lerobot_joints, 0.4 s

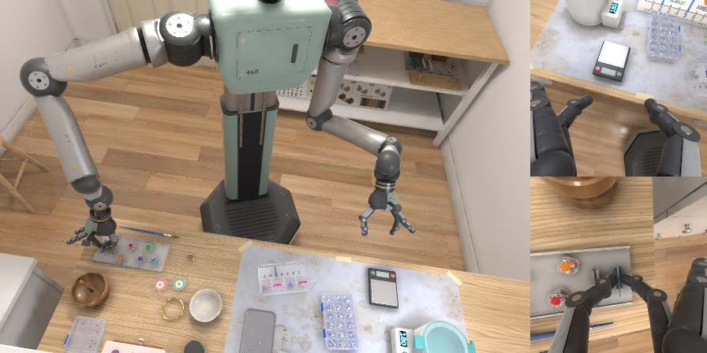R joints 68 84 -126 96 -24 -22 -152, 329 -600 28, 18 -24 -95, -38 -91 15, 0, tips 0 -9 145, 23 100 132, 0 7 146, -23 97 134. L joints -1 -7 33 113 -67 -68 116, 521 299 148, 59 -11 -80, -17 -98 0, 75, tips 0 48 145, 23 -102 130, 0 -45 146, -23 -102 130. Torso joints 841. Base. Camera 910 -250 1159, -54 19 -82, 23 97 7
{"right_j1.pos": 68.3, "right_j2.pos": 83.5, "right_j3.pos": -125.8, "right_j4.pos": 95.8, "right_j5.pos": -23.9, "right_j6.pos": -22.5, "right_j7.pos": -151.6, "right_grip.pos": 0, "right_thumb_x.pos": 0.0, "right_thumb_y.pos": -8.8, "right_thumb_z.pos": 144.8, "right_index_x.pos": 23.0, "right_index_y.pos": 100.0, "right_index_z.pos": 131.6, "right_middle_x.pos": 0.0, "right_middle_y.pos": 7.4, "right_middle_z.pos": 146.5, "right_ring_x.pos": -23.0, "right_ring_y.pos": 97.0, "right_ring_z.pos": 134.0, "left_j1.pos": -0.8, "left_j2.pos": -6.5, "left_j3.pos": 33.1, "left_j4.pos": 113.0, "left_j5.pos": -67.1, "left_j6.pos": -68.2, "left_j7.pos": 116.1, "left_grip.pos": 60, "left_thumb_x.pos": 0.0, "left_thumb_y.pos": 47.6, "left_thumb_z.pos": 144.9, "left_index_x.pos": 23.0, "left_index_y.pos": -101.6, "left_index_z.pos": 130.1, "left_middle_x.pos": 0.0, "left_middle_y.pos": -45.4, "left_middle_z.pos": 146.5, "left_ring_x.pos": -23.0, "left_ring_y.pos": -101.6, "left_ring_z.pos": 130.1, "t1.pos": 841.2, "forward.pos": 0.0, "left.pos": 0.0, "turn_left.pos": 0.0}

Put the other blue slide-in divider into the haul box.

{"right_j1.pos": 68.6, "right_j2.pos": 84.0, "right_j3.pos": -125.5, "right_j4.pos": 96.2, "right_j5.pos": -24.3, "right_j6.pos": -22.5, "right_j7.pos": -151.8, "right_grip.pos": 0, "right_thumb_x.pos": 0.0, "right_thumb_y.pos": -6.6, "right_thumb_z.pos": 142.9, "right_index_x.pos": 23.0, "right_index_y.pos": 90.8, "right_index_z.pos": 138.1, "right_middle_x.pos": 0.0, "right_middle_y.pos": 0.4, "right_middle_z.pos": 143.5, "right_ring_x.pos": -23.0, "right_ring_y.pos": 93.9, "right_ring_z.pos": 136.3, "left_j1.pos": -0.8, "left_j2.pos": -6.5, "left_j3.pos": 33.1, "left_j4.pos": 113.1, "left_j5.pos": -67.2, "left_j6.pos": -68.2, "left_j7.pos": 116.1, "left_grip.pos": 60, "left_thumb_x.pos": 0.0, "left_thumb_y.pos": 47.0, "left_thumb_z.pos": 144.9, "left_index_x.pos": 23.0, "left_index_y.pos": -103.1, "left_index_z.pos": 128.7, "left_middle_x.pos": 0.0, "left_middle_y.pos": -45.4, "left_middle_z.pos": 146.4, "left_ring_x.pos": -23.0, "left_ring_y.pos": -103.1, "left_ring_z.pos": 128.7, "t1.pos": 841.1, "forward.pos": 0.0, "left.pos": 0.0, "turn_left.pos": 0.0}
